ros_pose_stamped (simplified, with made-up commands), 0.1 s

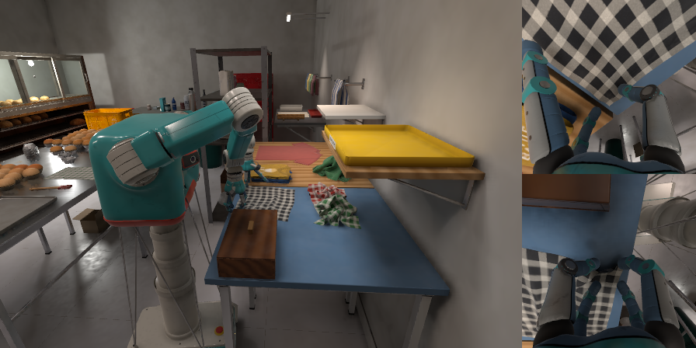R 282 28 36, -1 -1 -100, -64 77 0, 39, tips 0 -26 123, 26 0 123, 0 26 124, -26 0 123. L 335 278 33, 0 0 -100, -18 -98 0, 38, tips 0 26 123, 96 0 109, 0 -26 123, -96 0 109. Base. Camera 327 -928 567, 6 92 -38, 100 -7 -2
right_pose: {position: {x: 0.2824, y: 0.0283, z: 0.0357}, orientation: {x: 0.341, y: -0.940, z: 0.003, w: 0.005}}
right_gripper: {position: 0.0387}
right_thumb: {thumb_x: 0.0000, thumb_y: -0.0260, thumb_z: 0.1232}
right_index: {index_x: 0.0256, index_y: 0.0000, index_z: 0.1232}
right_middle: {middle_x: 0.0000, middle_y: 0.0261, middle_z: 0.1236}
right_ring: {ring_x: -0.0260, ring_y: 0.0000, ring_z: 0.1230}
left_pose: {position: {x: 0.3350, y: 0.2779, z: 0.0334}, orientation: {x: -0.996, y: 0.089, z: 0.002, w: 0.001}}
left_gripper: {position: 0.0385}
left_thumb: {thumb_x: 0.0000, thumb_y: 0.0258, thumb_z: 0.1232}
left_index: {index_x: 0.0962, index_y: 0.0000, index_z: 0.1085}
left_middle: {middle_x: 0.0000, middle_y: -0.0261, middle_z: 0.1235}
left_ring: {ring_x: -0.0959, ring_y: 0.0000, ring_z: 0.1088}
base: {forward: 0.0000, left: 0.0000, turn_left: 0.000}

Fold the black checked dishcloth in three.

right_pose: {position: {x: 0.2958, y: 0.0234, z: 0.0615}, orientation: {x: 0.361, y: -0.932, z: 0.002, w: 0.001}}
right_gripper: {position: 0.0390}
right_thumb: {thumb_x: 0.0000, thumb_y: -0.0260, thumb_z: 0.1235}
right_index: {index_x: 0.0257, index_y: 0.0000, index_z: 0.1229}
right_middle: {middle_x: 0.0000, middle_y: 0.0273, middle_z: 0.1232}
right_ring: {ring_x: -0.0257, ring_y: 0.0000, ring_z: 0.1229}
left_pose: {position: {x: 0.3503, y: 0.2755, z: 0.0571}, orientation: {x: -0.996, y: 0.090, z: 0.003, w: 0.001}}
left_thumb: {thumb_x: 0.0000, thumb_y: 0.0258, thumb_z: 0.1233}
left_index: {index_x: 0.0960, index_y: 0.0000, index_z: 0.1088}
left_middle: {middle_x: 0.0000, middle_y: -0.0268, middle_z: 0.1233}
left_ring: {ring_x: -0.0954, ring_y: 0.0000, ring_z: 0.1092}
